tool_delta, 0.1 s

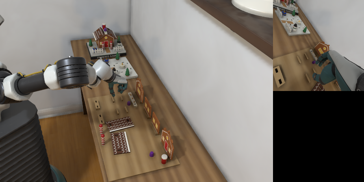R -74 830 1078, 1 100 0, 68 -1 73, 31, tips 15 24 125, 24 70 126, 6 70 126, -10 40 66, -22 39 59. Base. Camera 955, 2 60 80, 100 -3 0

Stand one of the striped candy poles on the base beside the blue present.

R500500500500500500501t500500500i500499500m500500500r500500500l500500499 B510530428
